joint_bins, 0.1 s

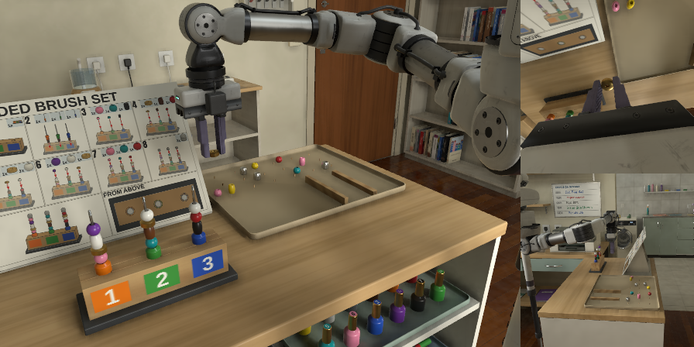R joints 22 102 -82 102 102 -96 81, 668 244 169, 2 -2 -100, 0 -100 2, 21. Torso joints 650. Base. Camera -18 516 426, 81 -44 -39, -49 -87 -3

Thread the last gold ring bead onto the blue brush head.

122 131 131 132 132 127 139 36 128 128 128 128
